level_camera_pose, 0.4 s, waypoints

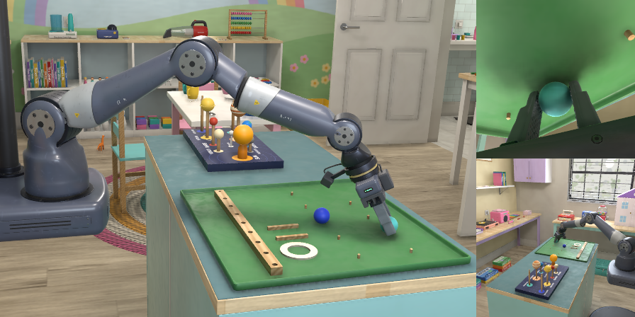R 335 496 1196, 47 88 -9, 19 0 98, 34. Base. Camera 523, 1 29 96, 100 -3 0
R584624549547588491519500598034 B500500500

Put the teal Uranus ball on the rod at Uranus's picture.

R582616553547588491519500598000
